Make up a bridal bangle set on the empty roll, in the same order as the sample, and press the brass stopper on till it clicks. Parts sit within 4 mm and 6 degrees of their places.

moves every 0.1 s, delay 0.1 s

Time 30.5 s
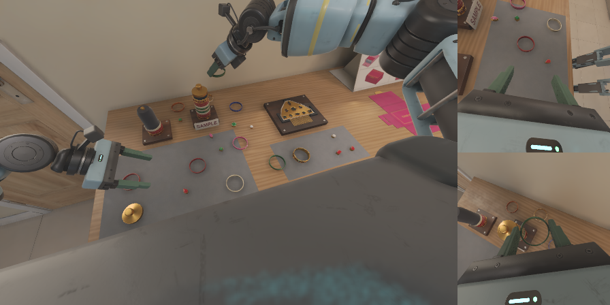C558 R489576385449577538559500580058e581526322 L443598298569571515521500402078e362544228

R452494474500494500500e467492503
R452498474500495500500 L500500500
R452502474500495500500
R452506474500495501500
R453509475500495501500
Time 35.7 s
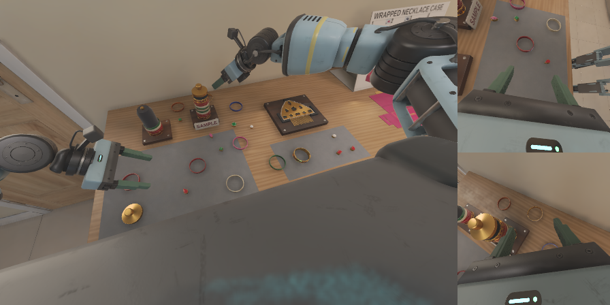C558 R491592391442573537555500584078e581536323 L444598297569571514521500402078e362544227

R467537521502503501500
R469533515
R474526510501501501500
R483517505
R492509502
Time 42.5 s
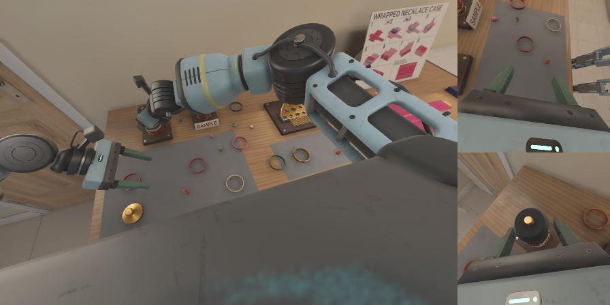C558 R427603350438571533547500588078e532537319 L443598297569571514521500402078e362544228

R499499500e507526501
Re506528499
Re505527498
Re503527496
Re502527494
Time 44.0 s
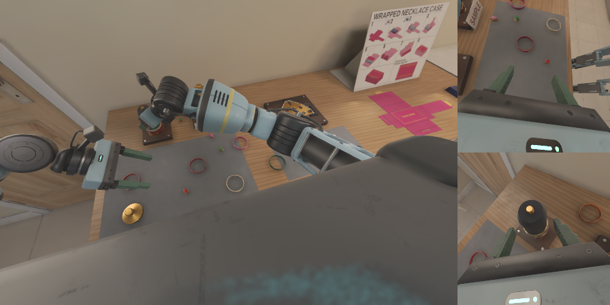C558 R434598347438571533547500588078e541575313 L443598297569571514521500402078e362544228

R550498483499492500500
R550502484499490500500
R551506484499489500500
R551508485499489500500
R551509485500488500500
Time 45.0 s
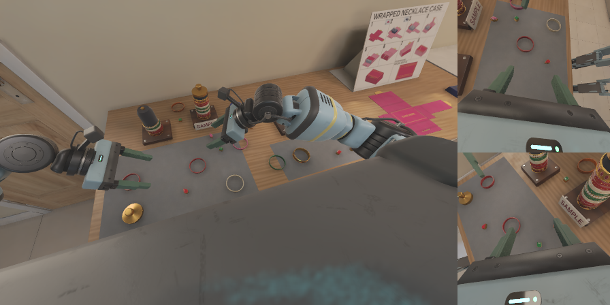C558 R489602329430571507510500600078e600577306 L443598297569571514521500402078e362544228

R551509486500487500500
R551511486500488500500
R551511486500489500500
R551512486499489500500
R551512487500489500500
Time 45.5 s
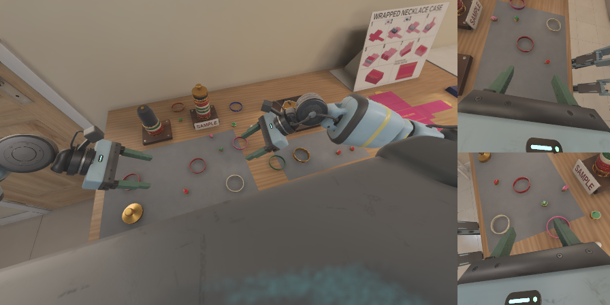C558 R517607321430571491487500599078e624567291 L443598297569571514521500402078e362544228

R547513488500491500500
R539514490500493500500
R527513493500495500500
R514508497
R505504499
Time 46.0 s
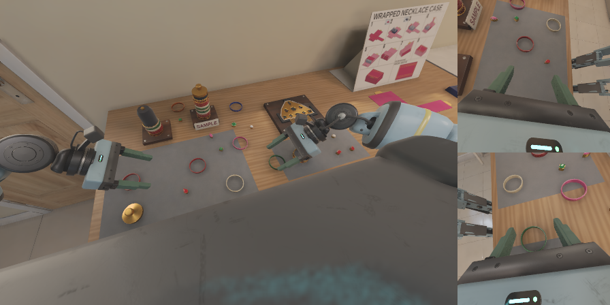C558 R540614315432570480472500596078e635556280 L443598297569571514521500402078e362544228

R501502499
R500501500
R500501500
hold
hold
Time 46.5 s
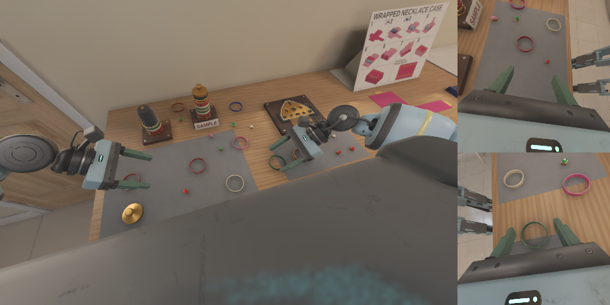C558 R541615315432570480471500596078e636556279 L443598297569571514521500402078e362544228

hold
R502506499500500499497
R504511499500500499492
R503509499
R501505500 L500500500501500500500
hold
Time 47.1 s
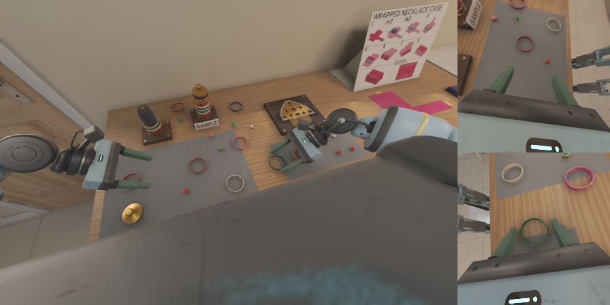C558 R542618314433571480471500596070e636557279 L443598297569571514521500402078e362544228

hold
R500500500500499500482
hold
hold
hold
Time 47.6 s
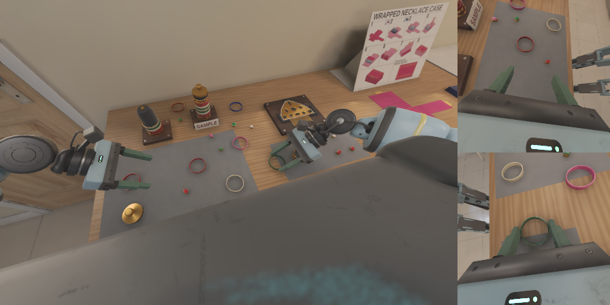C558 R542619314433571479471500596058e636557279 L443598297569571515521501402078e362544227

R499498500
R495487501500501500490
R487476504e498496506
R473473508e490506516
R461475511500501500500 L502501500
R455477513500502500500 L511502500500502500500
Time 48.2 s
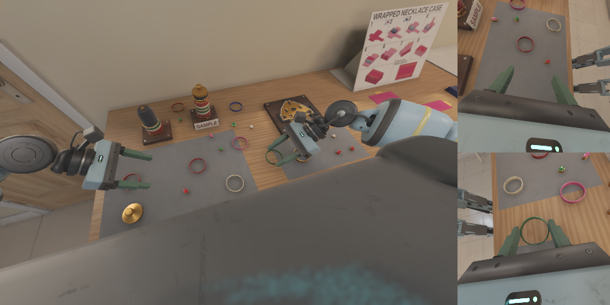C558 R536610316433571480471500596057e633557282 L443598297569571515521501402078e362544227

R454478514500503501500 L522503499500503500500
R454479514500503501500 L535507498500505500500
R455479514500503500500 L543509498500507500500
R455479514500504500500 L546509497500508500500e517503538
R454479514500504500500 L546509497500508500500
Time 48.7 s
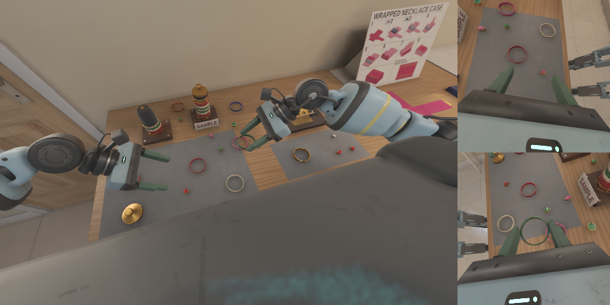C558 R511598324432571483476500597057e616568299 L458601297570571510513501401078e366546238

R454480513501504500500 L546509497500508500500
R454480513501504500500 L546510497500509500500
R454481514500504500500 L546509497500509500500
R453482514500504500500 L546509498500508500500e532506536
R453485514501503500500 L546510498500507500500e534505534
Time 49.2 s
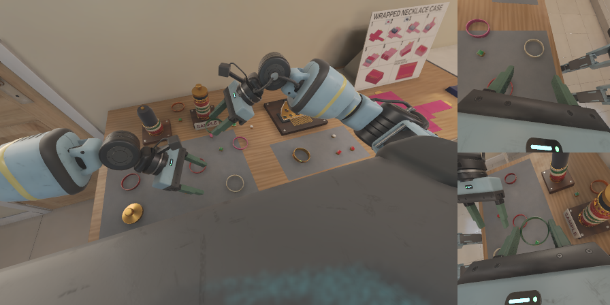C558 R486587332431571488484500599057e593569313 L484606295570571498496500400078e379550259

R452487514501504501500 L544510497500507500500e534508529
R451490514500504501500 L534510498500505500500e528508521
R451493514500504500500 L523509499500503500500
R450496514501504500500 L511506499
R450499514501503500500
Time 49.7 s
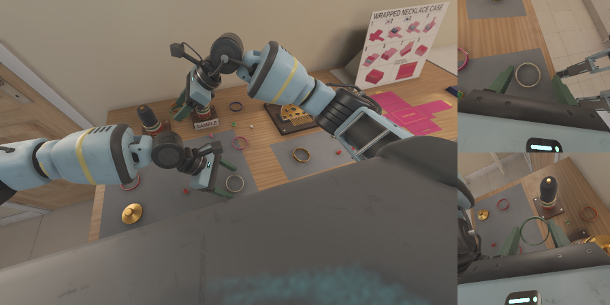C558 R459581340430571493490501600057e566564321 L504612294570571489485500401078e396554273

R450502514501503501500
R451504515501503501500
R458506513500503500500
R466506510
R479504507
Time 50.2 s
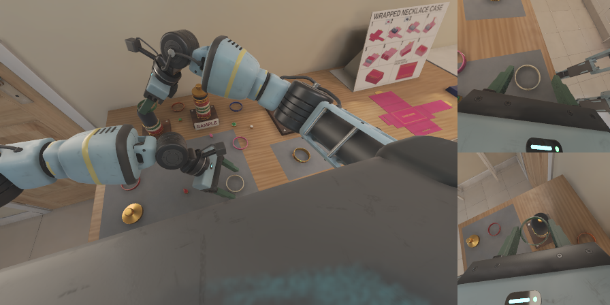C558 R435582347430571496495500600057e539559319 L505612294570571489485500401078e397554274

R491502504501501501500
R497500502
R499500501
hold
hold
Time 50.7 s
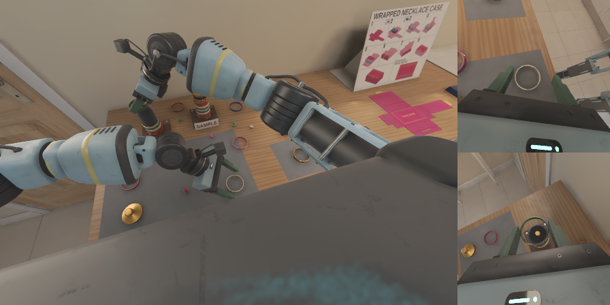C558 R426583349429571498497500600057e533557317 L505612294570571490485500401078e396554274

hold
R502508502
R503517504 L501501501
R503526503 L503504505501500499500
R501530501 L506507507500500499497
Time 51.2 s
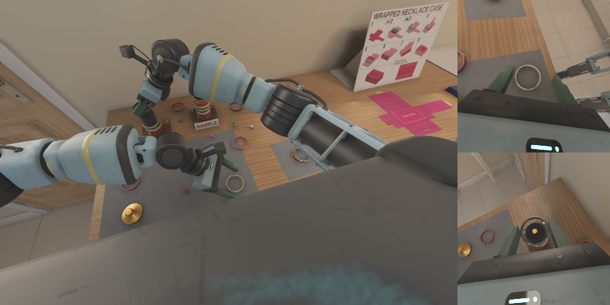C558 R427587350429571498497500600057e533559316 L505612294570571490485500401078e397554274

R500531501 L505510505
R500529500 L502512502
R500520500 L500509500501500500500
R500508500 L500504500
R500501500 L500501500500500500495
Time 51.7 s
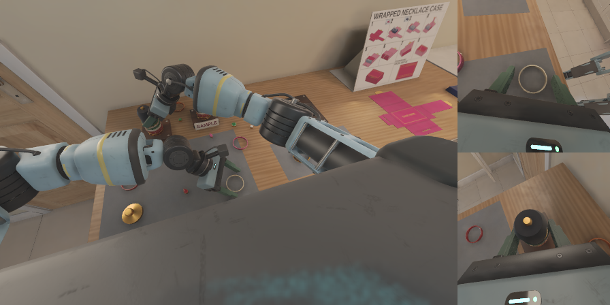C558 R427602350429571498497500600057e533566314 L507617296570570490485501401075e399558274

R500501500500500499521 L500501500500500500477
hold
R500500500500500500500
hold
R502498500
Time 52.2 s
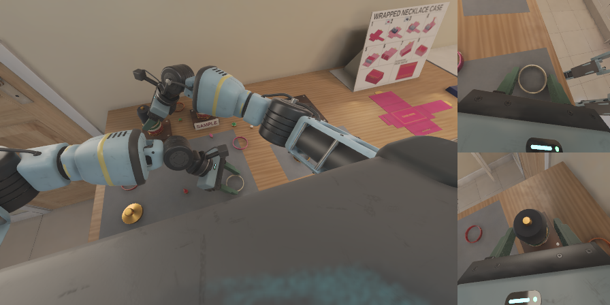C558 R427602350430571498497500600078e533566314 L507617296570570490485501401058e399558274

R512491500 L500500500500500500490
R525483500
R536479499499499500500 L500500500
R544480496499497500500
R547483493500494500500
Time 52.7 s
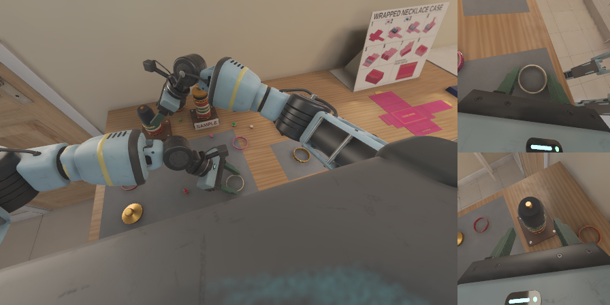C558 R439594350430571497496500600078e544566318 L507617296570570490485501401058e399558274

R548487491500493500500
R549489489499493500500
R550489489499492500500
R550489489499491500500
R549490488499491500500 L500498501
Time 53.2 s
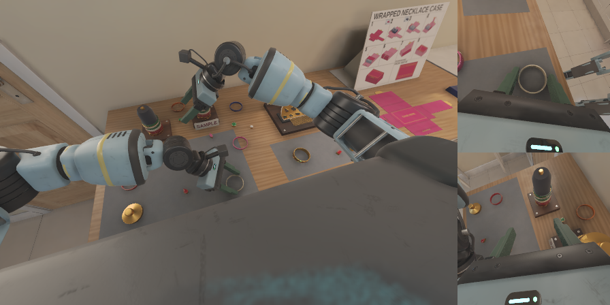C558 R466587344430571488483500599078e569567320 L507617296570570490485501401058e399558274

R549489489500491500500 L496487503
R550489489500492500500 L490475507
R550489488499492500500 L480471514
R548490488499493500500 L470472520
R543492490499494500500 L465473525499499500500e481486489
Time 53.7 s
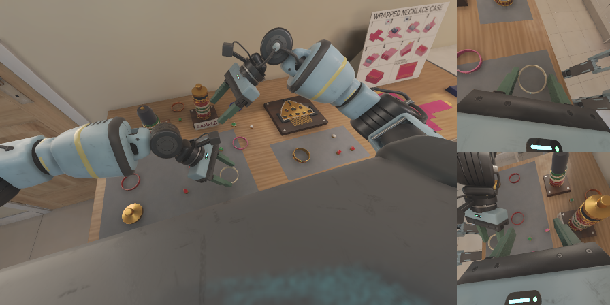C558 R494581338433571478469500595078e592565315 L500607301570570490485501401058e395554273

R535495492500495500500 L464475526
R522497495500497500500 L464475526500499500500
R510499498 L463475526500498500500
R503500499 L463476526500498501500
R501500500 L463477526
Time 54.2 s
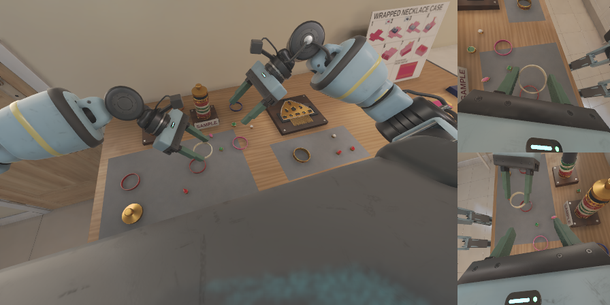C558 R507579335434571474464500593078e604564310 L480592315571570492488500401058e386548267

L463478526500499500500
L463479526500498500500e496489497
L462482527500498500500e499489499
L460485528500498500500e502492502
L459490529
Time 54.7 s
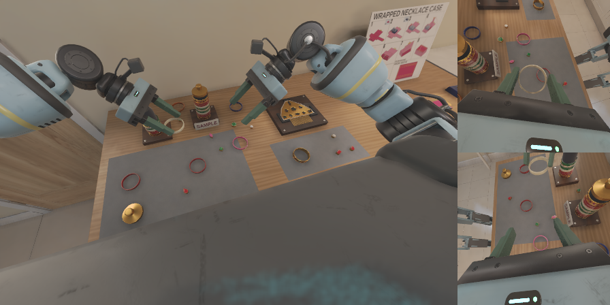C558 R507579335434571474464500593078e604564310 L459581330571570494491500400058e383543265

L459494529500499501500
L460499529500498501500
L460503529
L465506526
L472507521
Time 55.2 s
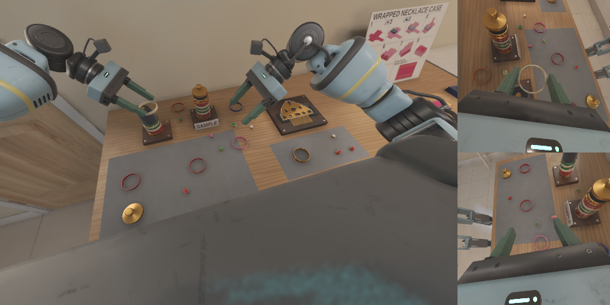C558 R507579335434571474464500593078e604564310 L436580345571570495493500400058e389543270

L483505513500499501500
L492503506
L497501502
L498501501
hold
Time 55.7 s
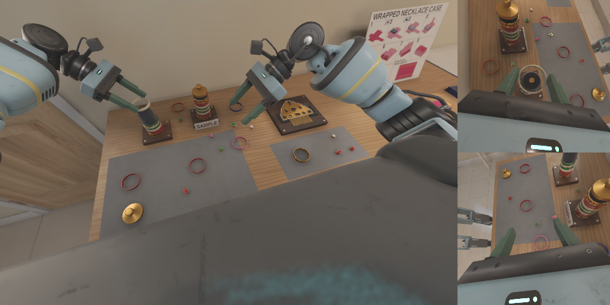C558 R507579335434571474464500593078e604564310 L430582350571571496494500400058e397543276

hold
hold
L501508500
L501516500
R500500500 L500523500
L500525500
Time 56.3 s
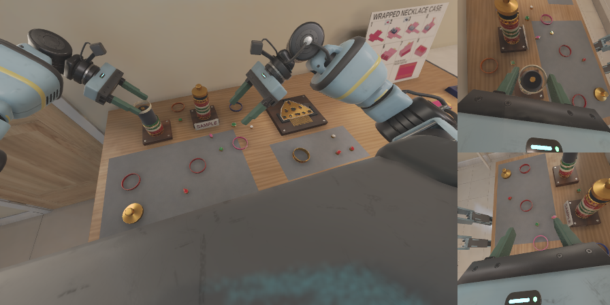C558 R507579335434571474464500593078e604564310 L430585350571571496494500400058e397545276

L500527499
L500526500
L500517500
L500507500500500500520
hold
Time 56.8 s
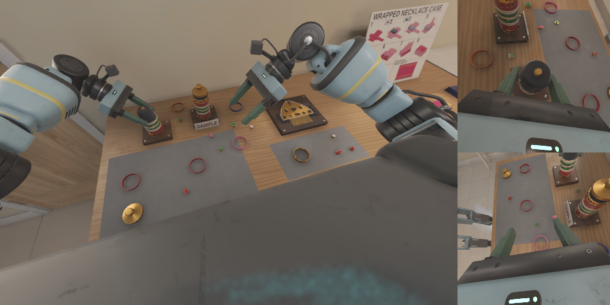C558 R507579335434571474464500593078e604564310 L430598350571570496494500400058e399551276

hold
hold
R499501499 L498498500
R492506494500501500500 L488491501
R484512489500503500500 L477485500
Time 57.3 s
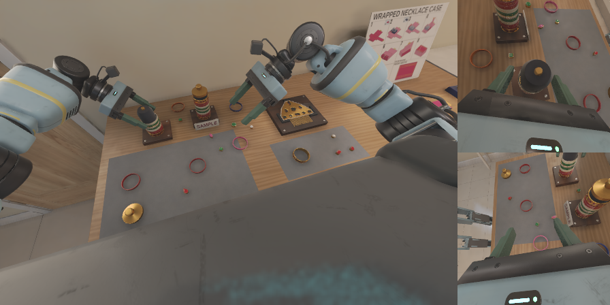C558 R507579335434571474464500593078e604564310 L429598350571570496494500400078e399551276

R479516487500505500500 L475490491500497500500e479492490
R478517486500506500500 L478500482500495500500e459498472
R477517485500507500500 L479504477500493500500e456502465
R477517486500508500500 L486506474500491500500e458503461
R478518486500508500500 L494509472500490500500
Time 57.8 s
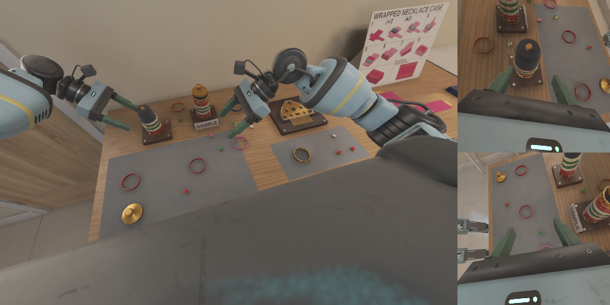C558 R496587328432571481473500596078e601568309 L417595344571571501501500400078e387549267

R478519486500508500500 L498511470500489499500
R475521484500509500500 L500511467500487499500
R470524481500511500500 L503511464500484500500
R468526480500511501500 L506512462500483500500
R468527480500511501500e475522497 L508512461500483499500
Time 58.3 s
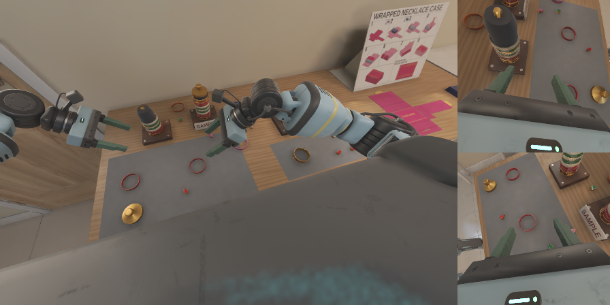C558 R482599319430571493490500599078e594576309 L416601327568571518525500403078e368550241

R472526482500509500500 L509513459500483499500e484492450
R479523486500507500500 L508514457500484500500
R488517492500504500500 L506514462500486500500
R495510497500502500500 L505515468500489499500
R499504501 L503512480500494499500
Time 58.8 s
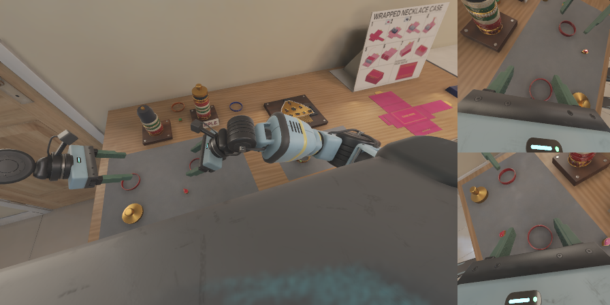C558 R469612311429571503505500600078e583587307 L419608305559571539554501416078e360547215

R500502500 L501507491500497500500
L500504498
R500501500
L500501500
hold
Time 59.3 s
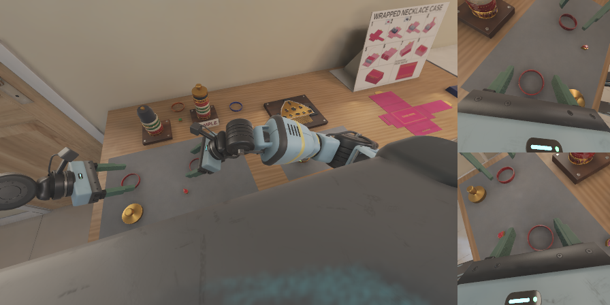C558 R469613311429571504505500600078e583588306 L420612299557571543560500420078e359548209

hold
R506503504
R511507507500501500497
R509511505
R503513502500500500495
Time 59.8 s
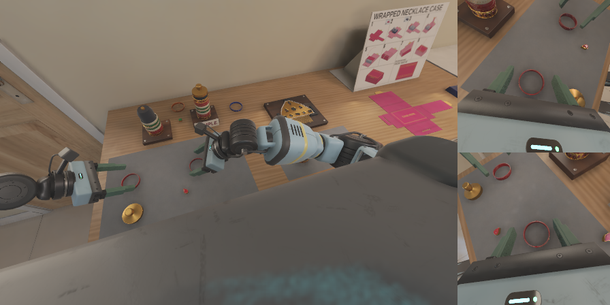C558 R471615312429571504506500600075e585588305 L420612299557571542560500420078e359548209

R500510501
R500505500
hold
hold
R500500500501500500481
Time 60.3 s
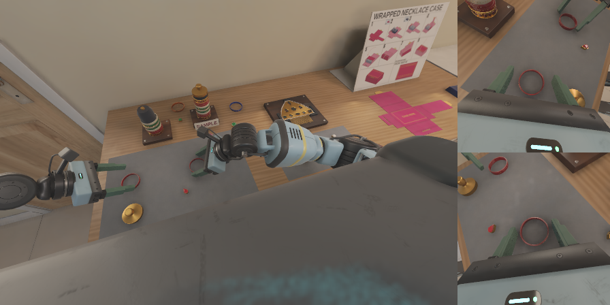C558 R472619313429571504506500600070e586589304 L420612299557571542560500420078e359548209

hold
hold
hold
R500498500500500500491
R497487503
R492473507
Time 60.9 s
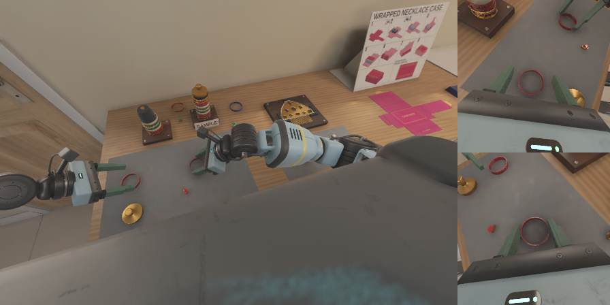C558 R472618312429571505506500600057e586589304 L420612299557571542560500420078e359548209

R483466513 L500500500
R475465520
R471465524e467478520
R469466525
R469467526
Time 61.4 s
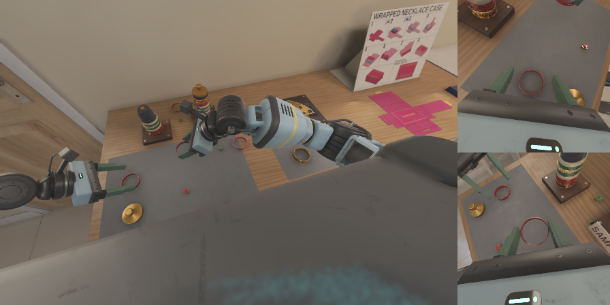C558 R462601321429571504506500600057e574581312 L420612299557571542560500420078e360548209

R469468526
R467469527
R466473528
R464482531
R463489532
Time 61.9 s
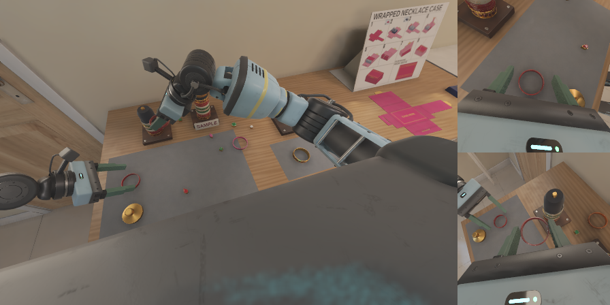C558 R444585336429571504506500600057e554568319 L420612299557571542560500420078e360548210

R467497529501501500500
R473502524
R484504515
R493503507
R498502504
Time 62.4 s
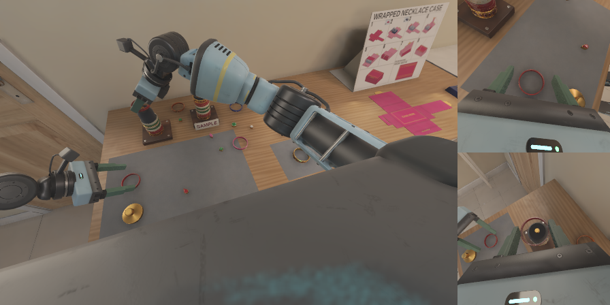C558 R428583350429571504506500600057e535560317 L420612299557571542560500420078e360548210

R499500501500500500500
R499500500
hold
hold
hold
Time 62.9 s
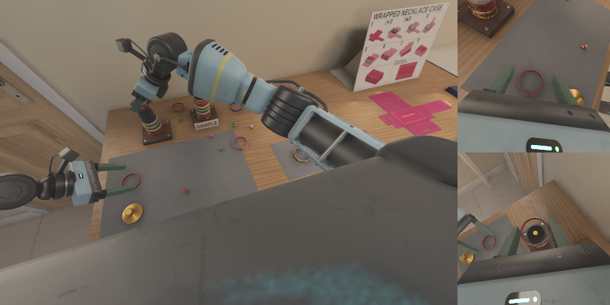C558 R427583350429571504506500600057e533560316 L420612299557571542560500420078e360548210

R501507500 L500500500499500499500
R501515499 L500501500
R500521499 L499505499
R500522500 L499509498500500500497
R500523500 L499511498
